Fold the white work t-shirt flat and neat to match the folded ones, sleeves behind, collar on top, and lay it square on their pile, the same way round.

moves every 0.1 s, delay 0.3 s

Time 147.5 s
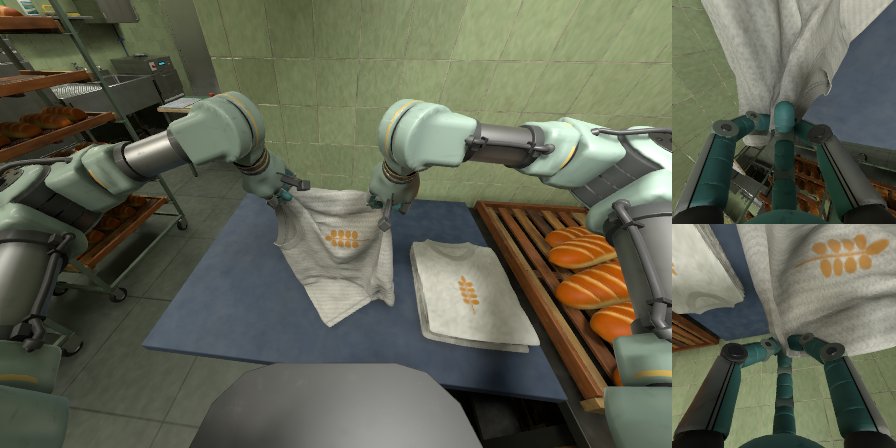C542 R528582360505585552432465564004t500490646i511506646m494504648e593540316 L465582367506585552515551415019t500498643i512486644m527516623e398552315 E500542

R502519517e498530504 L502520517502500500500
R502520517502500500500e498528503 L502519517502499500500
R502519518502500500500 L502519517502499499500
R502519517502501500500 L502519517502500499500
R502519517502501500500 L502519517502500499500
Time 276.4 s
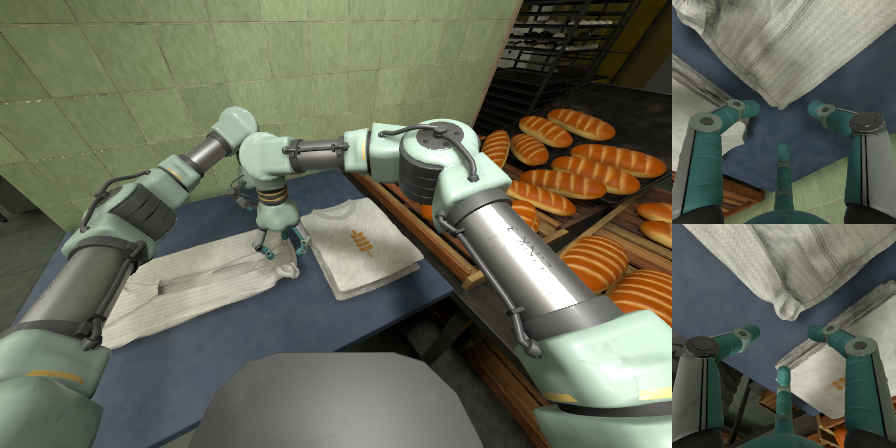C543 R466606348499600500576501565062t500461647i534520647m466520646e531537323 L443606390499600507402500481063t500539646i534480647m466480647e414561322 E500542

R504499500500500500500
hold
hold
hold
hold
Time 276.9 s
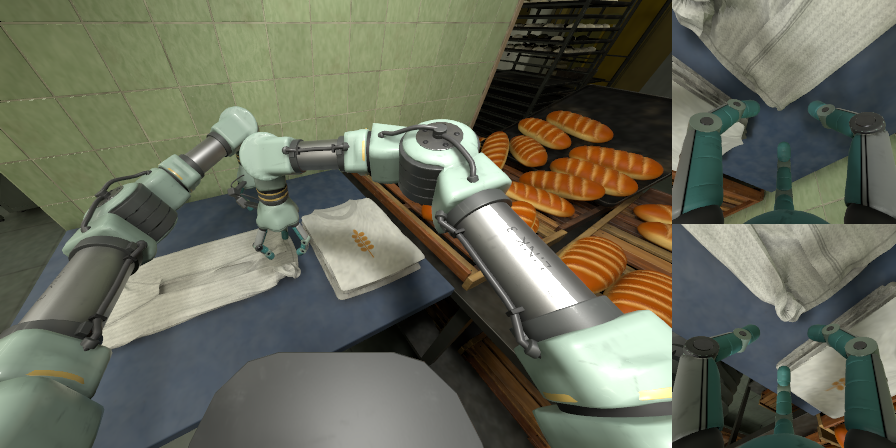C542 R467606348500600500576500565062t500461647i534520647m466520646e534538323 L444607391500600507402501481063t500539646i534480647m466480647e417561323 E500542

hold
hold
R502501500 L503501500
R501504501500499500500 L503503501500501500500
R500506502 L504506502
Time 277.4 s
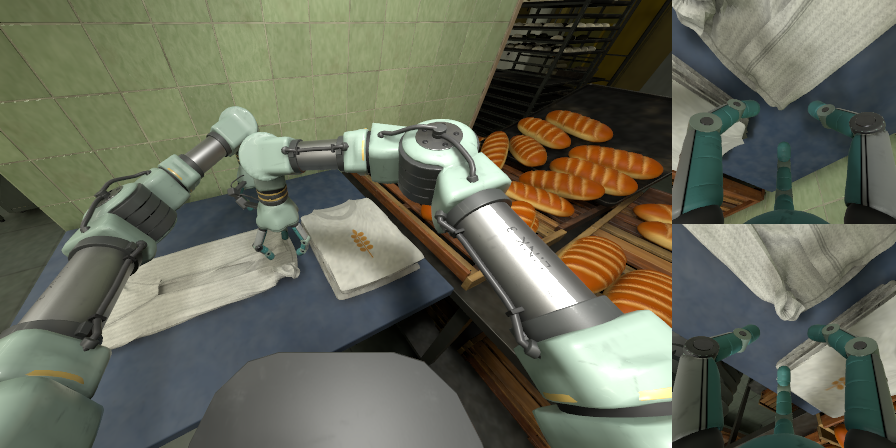C542 R467606348500600500576500565062t500461647i534520647m466520646e533537323 L444607391500600507402501481063t500539646i534480647m466480647e416561323 E500542

R499507502500498500500 L504507503500502500500
R499509503 L504508504
R500511503500498500500 L505509504500502501500
R500512503500498500500 L504511504501502501500
R500513503500498500500 L505513503
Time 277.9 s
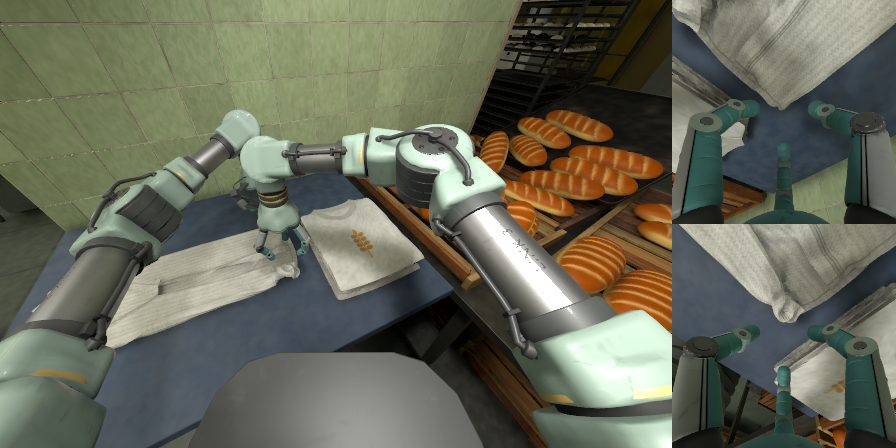C542 R467609349500600500575500566062t500461647i534520647m466520646e532540323 L445609392500600507401501483063t500539646i534480647m466480647e419563324 E500542

R499514503500498500500 L505514503501502500500
R500515503501497500500 L505514504500502500500
R500516502 L504515503500503500500
R500517502500498501500 L504516503
R500518502500498501500 L503517502500502500500
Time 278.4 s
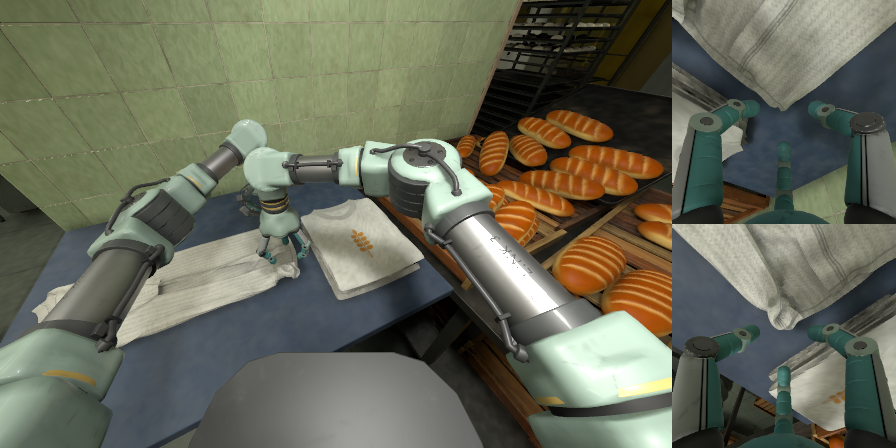C542 R466616351500600500573500568062t500461647i534520647m466520646e530546324 L447616395500600507401501486063t500539646i534480647m466480647e423566325 E500542

R500518501500497500500 L503517502500502500500
R500519501 L503518501501503501500
R500519500500498500500 L503518500
R501519500500498501500 L502518499501502500500
R501518500 L502517499500502500500
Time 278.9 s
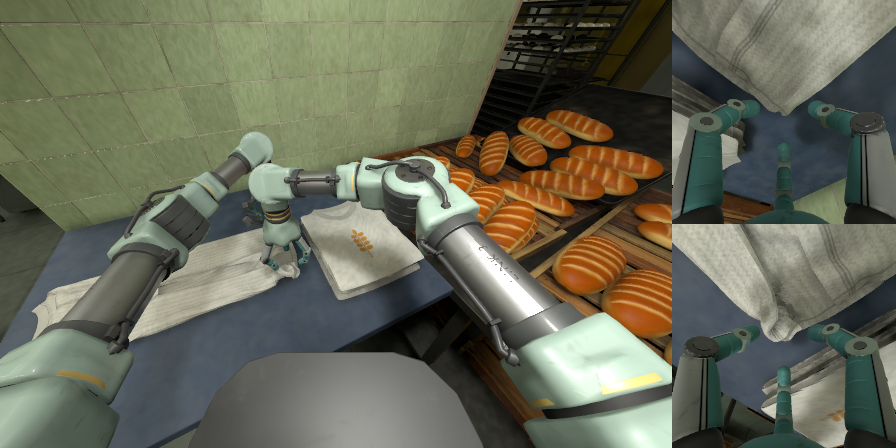C542 R466624353500600500570500571062t500461647i534520647m466520646e529551324 L448623397500600506401501490063t500539646i534480647m466480647e427569325 E500542

R502516500501498500500 L502516499
R501515499 L502514498
R501514499 L501512498
R501512499500500500500 L501510497
R501507498 L501506497
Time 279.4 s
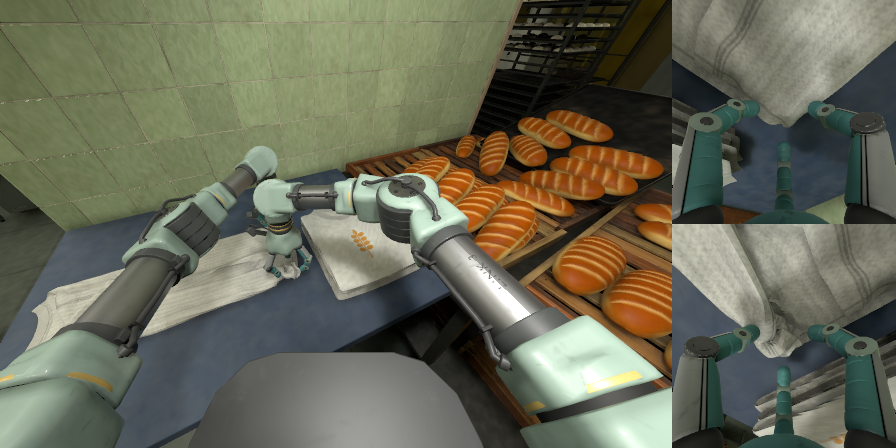C542 R465633353500600500568500574062t500461647i534520647m466520646e528559324 L449633398500600507400500493063t500539646i534480647m466480647e432573325 E500542

R501502499 L501502497500501500500
hold
hold
hold
Rt500502500i498498499m502499500 Lt500498501i498501501m503501500
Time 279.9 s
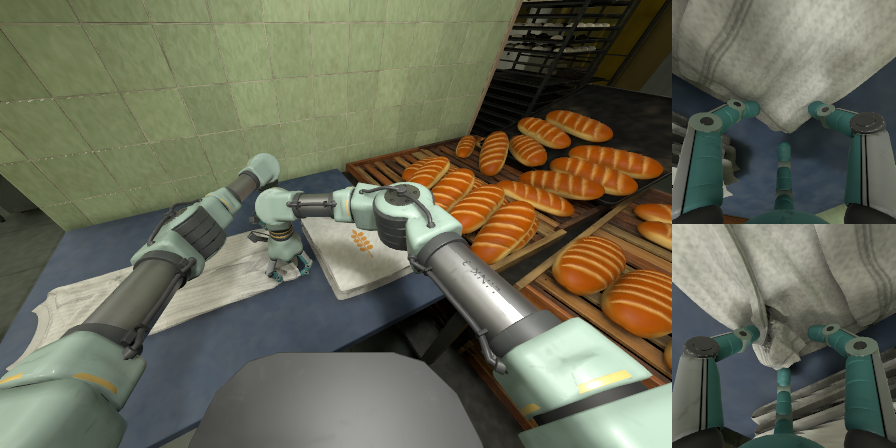C542 R465637353500600500568500574062t500461646i534520647m466520646e527561324 L449637399500600507400500494062t500539646i534480646m466480647e433574325 E500542

Rt500504500i496497500m504498500 L500500497t500496500i496502500m505503500
Ri496497500 Lt500495500
R501500499t500504500i496498500m504498500 L500500496t500495500i496503500m505503500
Rt500504500i496498500m504498500 Lt500495500i496503500m505503500
Rt500504500i496497500m504498500 Lt500495500m505503500
Rt500504500i496497500m504497500 Lt500495500i496502500m505503500
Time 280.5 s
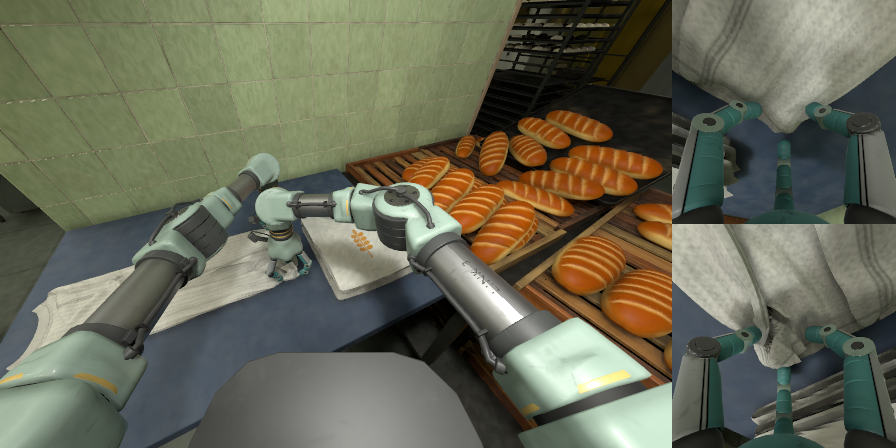C542 R465637354500600500568500574055t500464646i530517647m470518646e527562324 L449637399500600507400501494054t500535647i531482646m471483647e433574326 E500542

Rt500504500i495497500m504497500 Lt500495500i496502500m505503500
Rt500504500i495497500m504498500 Lt500495500i496502500m505503500
Rt500504500m504498500 Lt500495500i496502500m505503500
Rt500504500i495497499m504498500 Lt500495500i496502500m505503500
Rt500504500i494497499m504498500 Lt500495500i496502500m505503500
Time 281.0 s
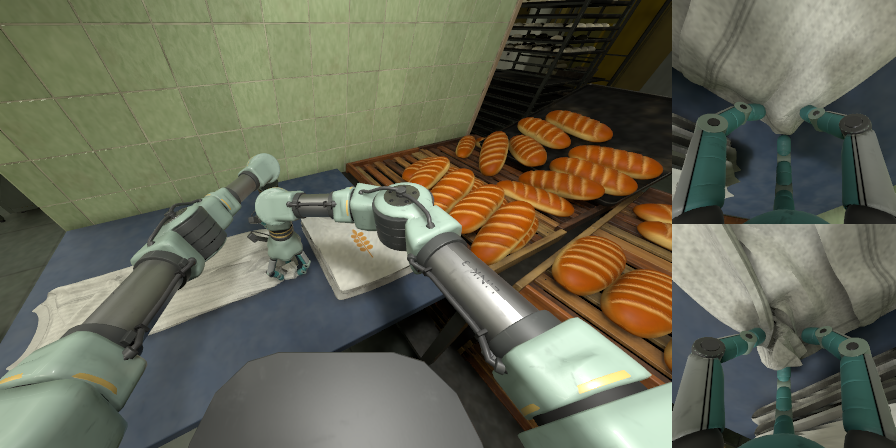C542 R465637354500600500568500574044t500469646i526515647m475514646e527562324 L449637398500600507400501494040t500528647i527484646m478487647e433574325 E500542

Rt500504500m504498500 Lt500495500i496503500m505503500
Rt500504500i495497500m504498500 Lt500494500m505503500
Rt500504500i496497500m504497500 Lt500494500i496503500m505503500
Rt500504500i496497500m504497500 Lt500494500i496503500m505503500
Rt500504501i495497500m504497500 Lt500494499i496503500m505503499
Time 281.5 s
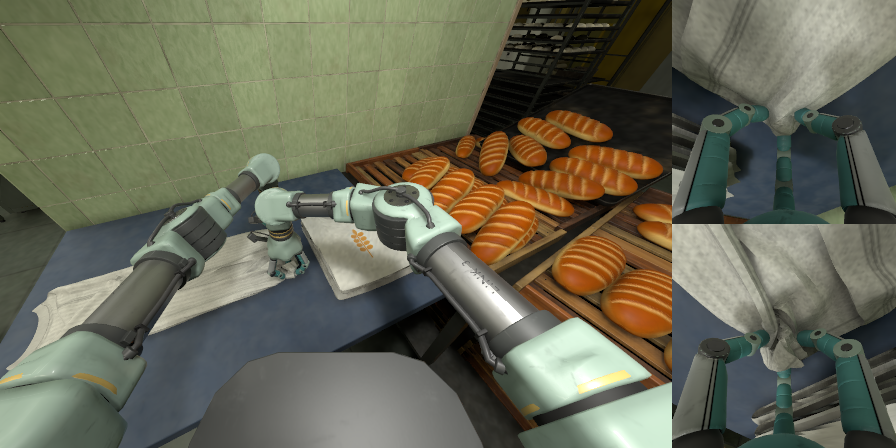C542 R465637354500600500568500574034t500473646i521513646m480512647e527562324 L449637398500600507400501494029t500522647i524486646m484491647e433574325 E500542

Rt500504500i495497499m504497500 Lt500493499i495503500m506503499
Rt500505500i494497499m505497500 Lt500494499m506503499
Rt500506500i494496499m505497500 Lt500494500i494503500m505503500
Rm505497500 Lt500494499i494503499m505503499
Rt500501499i494496499m505497499 Lt500494499i498501499m505504499
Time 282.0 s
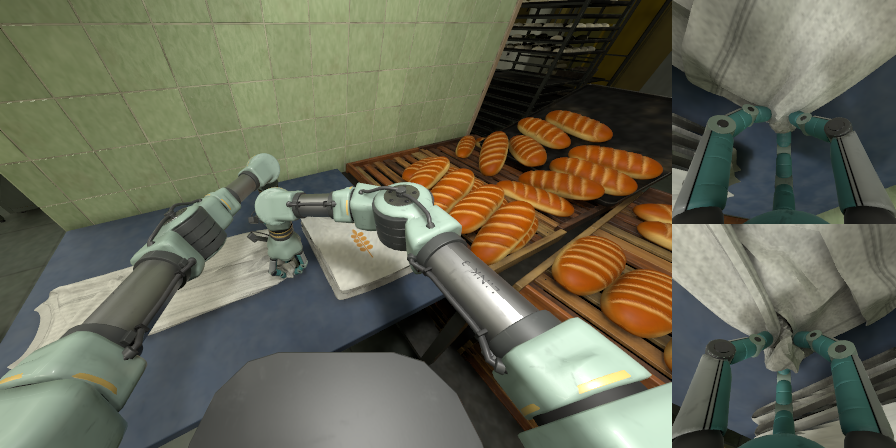C542 R465637354500600500568500574024t500478647i518510647m485509647e527562324 L449637398500600507400500494018t500514647i522488647m490494647e433574325 E500542

Rt500499499i493496499m506497499 Lt500498499m506505499
Ri497498499 Lm506505499
Rm505497499 Lt500494497i493504497m506505495
Rm506497499 Lt500489495i487507495m510507492
Rm506497499 Lt500485493i483509492m514510488
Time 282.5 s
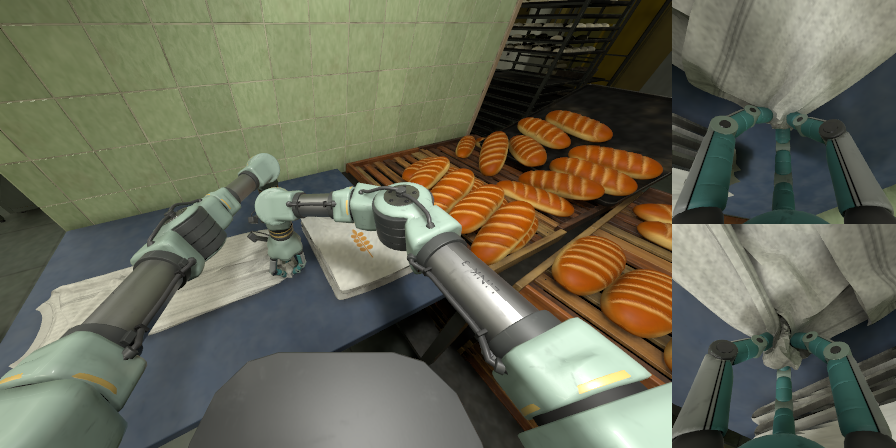C542 R465637354500600500568500574016t500479646i515508648m491505647e527561324 L449637399500600507400500494013t500512648i521489647m494495649e433574325 E500542

Rt500499500m506497499 Lm514511490
Rm506496499 Lt500488494i489506495m514511490
Rt500503499i493497497m506496496
Rt500508497i488494494m511494493
Rt500512496i483491491m515492489
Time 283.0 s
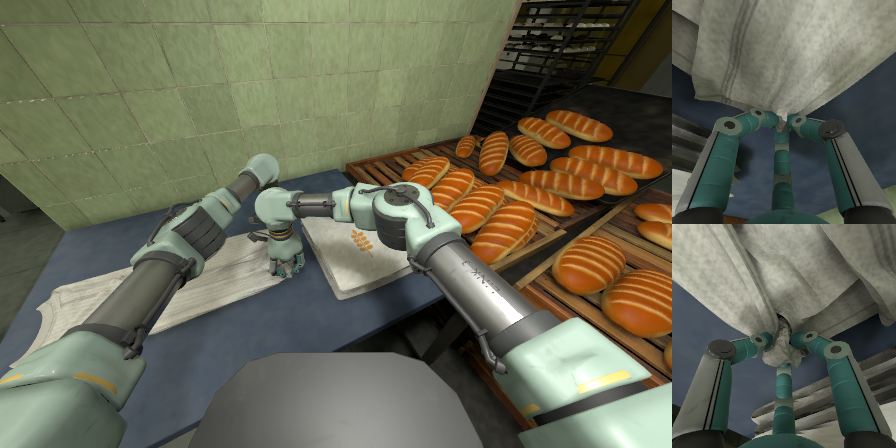C542 R465637354500600500568500574015t500478646i516508648m494503648e527561324 L449637398500600507400500494006t500509647i513493645m495494647e433574325 E500542

Rt500511496
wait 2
R500500498 L500500496
hold
L499500496
hold
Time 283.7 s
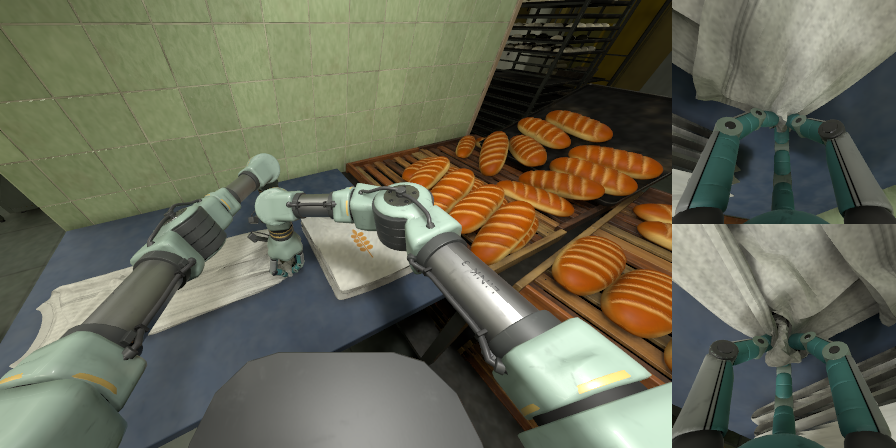C542 R465637354500600500568500574009t500482645i513506647m496502646e527562323 L449637398500600507400500494006t500509647i513493645m495494647e432574325 E500542

R500500498 L499500496
hold
L499500496
R500500498 L499500496
L499500495
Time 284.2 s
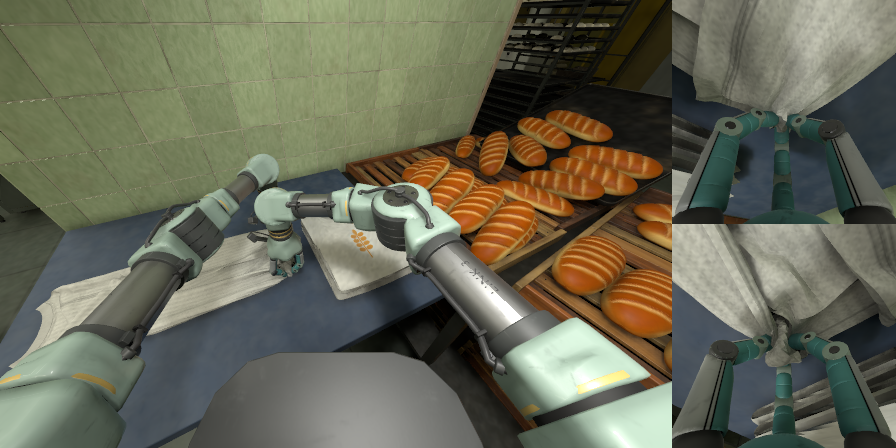C542 R465638354500600500568500574009t500482645i513506647m496502646e527562323 L448637398500600507400500494006t500509647i513493645m495494647e431575325 E500542

hold
R499500497
L499500496
hold
R500500498 L499500496
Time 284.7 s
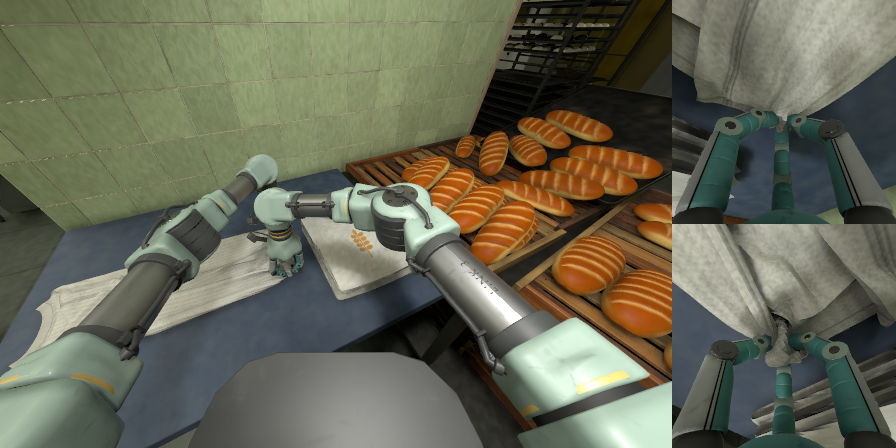C542 R465638354500600500568500574009t500482645i513506646m496502646e526562323 L448637397500600507400501494005t500509647i513493645m495494647e430575325 E500542

L499500496
hold
R500500498 L499500496
L499500496
R499500498 L499500496
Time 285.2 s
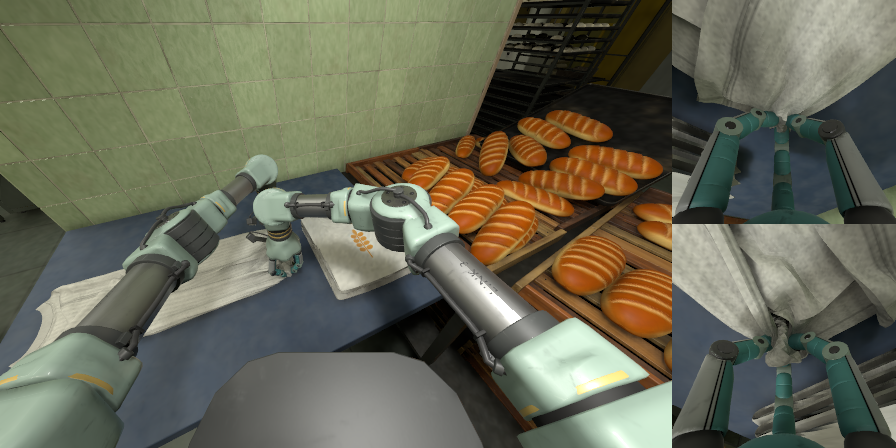C542 R464638354500600500568500574009t500482645i513506646m496502646e526562323 L448637397500600507400501494005t500509647i513493645m495494647e429576324 E500542

L499500496
hold
hold
hold
hold
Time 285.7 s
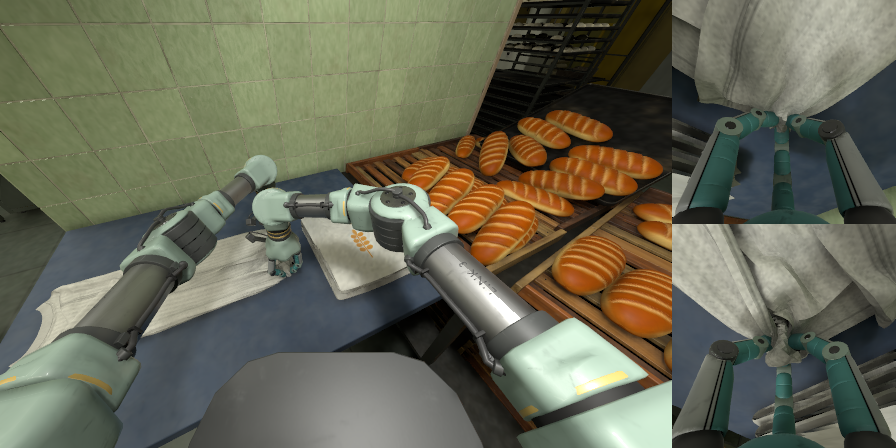C542 R464638354500600500568500574008t500482645i513506646m496502646e526562323 L447637396500600507400501494005t500509647i513493645m495494647e428576324 E500542

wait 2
R501498498 L500498497
R501495498 L500495497
R501492498 L500492497
R500489498 L500490498
R501487498i485493492 L500488498
R501487498 L501487498
R502487498 L501486497
R501488499 L501487497
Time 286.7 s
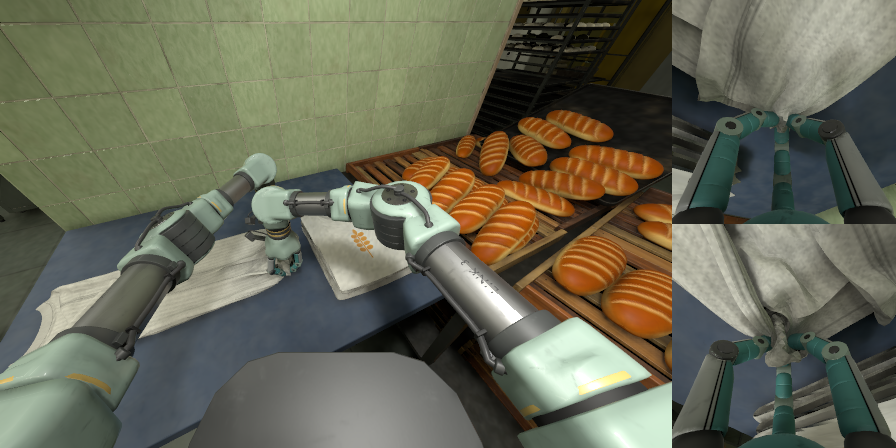C542 R464635353500600500568500574008t500482645i513506646m496502646e526560323 L447635396500600507400500494005t500509647i513493645m495494647e427575324 E500542

R501489499 L501489497
R501491499 L501491498
R501493498 L501493498
hold
hold
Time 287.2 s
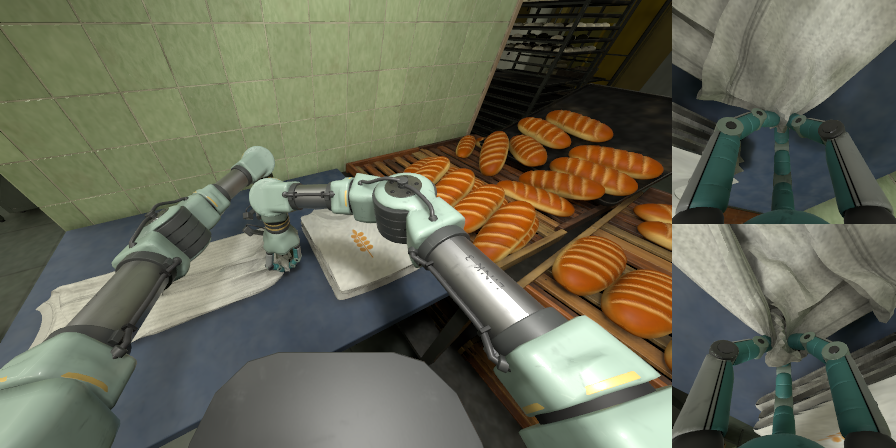C542 R464631353500600500568500574008t500482645i513506646m496502646e527557323 L447631396500600507400500494005t500509647i513493644m495494647e426573324 E500542

hold
R501498499
R501494499 L500494497
R501490498 L500489497
R501486498 L499485497
R501484498 L499483496
